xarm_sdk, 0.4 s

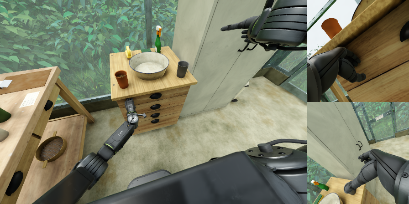R 449 -402 533, 92 7 -38, 4 -99 -9, 81, tips 13 -10 103, 18 89 104, 3 90 105, -11 90 102, -24 88 86. L 634 -2 28, 68 -9 -72, -73 -9 -68, 33, tips 12 -15 104, 17 -63 106, 3 -59 104, -11 -64 103, -23 -66 92. Camera 121 -22 656, 60 -17 -78, -27 -96 0
right.set_servo_cartesian([448.7, -402.2, 532.6, -166.1, -66.9, -10.4])
right.set_gripper_position(850)
right.move_thumb(12.5, -10.3, 103.3)
right.move_index(17.8, 89.0, 104.3)
right.move_middle(3.3, 89.6, 105.3)
right.move_ring(-10.6, 89.9, 102.2)
right.move_little(-23.6, 87.9, 85.8)
left.set_servo_cartesian([633.9, -2.4, 27.7, -136.8, -7.3, -89.8])
left.set_gripper_position(345)
left.move_thumb(12.1, -15.3, 104.4)
left.move_index(17.3, -62.5, 105.6)
left.move_middle(3.2, -58.8, 104.4)
left.move_ring(-10.7, -64.0, 102.6)
left.move_little(-23.0, -65.8, 91.5)

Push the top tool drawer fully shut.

right.set_servo_cartesian([452.7, -402.6, 531.1, -166.2, -66.8, -10.4])
left.set_servo_cartesian([588.2, -2.2, 28.6, -138.0, -7.7, -89.7])
left.set_gripper_position(850)
left.move_thumb(13.1, 9.3, 103.6)
left.move_index(18.5, -98.2, 99.6)
left.move_middle(4.7, -103.4, 99.8)
left.move_ring(-10.7, -88.3, 101.8)
left.move_little(-23.1, -85.2, 87.7)
